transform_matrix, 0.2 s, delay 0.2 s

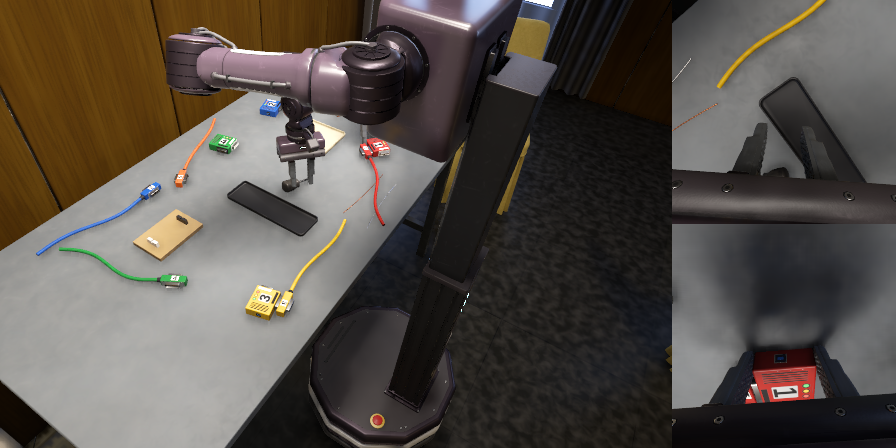R 318 -372 19, -27 22 -94, -64 -77 0, 59. L 310 62 151, -10 9 -99, 66 75 0, 33. Base. Camera -207 816 930, 33 -61 -71, -85 -53 6
right matrix: 0.720 -0.641 -0.266 0.318 -0.602 -0.768 0.220 -0.372 -0.346 0.001 -0.938 0.019; gripper: 0.059
left matrix: -0.748 0.656 -0.103 0.310 0.650 0.755 0.088 0.062 0.136 -0.001 -0.991 0.151; gripper: 0.033
base: 0.000 0.000 0.000

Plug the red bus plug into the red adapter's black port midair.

right matrix: 0.722 -0.641 -0.260 0.318 -0.603 -0.768 0.217 -0.372 -0.339 0.000 -0.941 0.016; gripper: 0.076
left matrix: -0.748 0.656 -0.103 0.310 0.650 0.755 0.088 0.062 0.135 -0.001 -0.991 0.151
